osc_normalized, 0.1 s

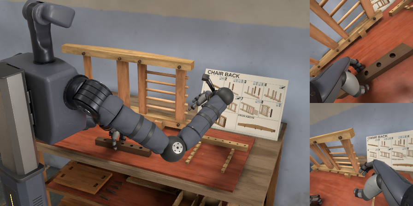R 582 -285 246, -20 74 -65, 96 27 0, 48, tips 15 15 124, 24 78 125, 6 78 126, -10 40 66, -21 39 60. L 377 -9 35, 0 0 -100, -96 -28 0, 45, tips 15 -17 124, 24 -77 125, 6 -77 126, -10 -40 66, -21 -40 59. Base. Camera -703 -1148 1000, 69 58 -43, 64 -77 -1

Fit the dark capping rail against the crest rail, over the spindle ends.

[0.000, 0.000, 0.000, 0.000, 0.000, 0.000, 0.00, 0.000, 0.000, 0.000, 0.000, 0.000, 0.000, 0.000, 0.000, 0.000, 0.000, 0.000, 0.000, 0.000, 0.000, 0.000, 0.000, 0.000, 0.000, 0.000, 0.000, 0.000, 0.43, 0.000, -0.050, 0.000, 0.000, 0.050, 0.000, 0.000, 0.050, 0.000, 0.000, 0.000, 0.000, 0.000, 0.000, 0.000, 0.000, 0.000, 0.000]
